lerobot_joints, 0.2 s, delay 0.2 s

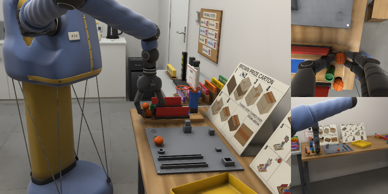R joints 108 29 -117 119 -68 5 -41, 641 -97 41, 0 -1 -100, -79 -61 1, 26, tips 0 -24 176, 15 25 177, -15 23 178. Torso joints 608. Base. Camera 1294 -1224 534, -49 82 -31, 86 52 2
{"j1.pos": 107.6, "j2.pos": 29.2, "j3.pos": -116.6, "j4.pos": 119.2, "j5.pos": -67.9, "j6.pos": 4.7, "j7.pos": -40.6, "grip.pos": 17, "thumb_x.pos": 0.0, "thumb_y.pos": -24.2, "thumb_z.pos": 175.7, "index_x.pos": 15.2, "index_y.pos": 24.5, "index_z.pos": 177.4, "middle_x.pos": -15.2, "middle_y.pos": 23.0, "middle_z.pos": 177.6, "t1.pos": 607.7, "forward.pos": 0.0, "left.pos": 0.0, "turn_left.pos": 0.0}

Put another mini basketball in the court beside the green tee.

{"j1.pos": 107.7, "j2.pos": 29.3, "j3.pos": -116.6, "j4.pos": 119.2, "j5.pos": -67.9, "j6.pos": 4.8, "j7.pos": -40.6, "grip.pos": 8, "thumb_x.pos": 0.0, "thumb_y.pos": -25.4, "thumb_z.pos": 175.7, "index_x.pos": 15.2, "index_y.pos": 23.5, "index_z.pos": 177.3, "middle_x.pos": -15.2, "middle_y.pos": 21.9, "middle_z.pos": 177.6, "t1.pos": 607.6, "forward.pos": 0.0, "left.pos": 0.0, "turn_left.pos": 0.0}
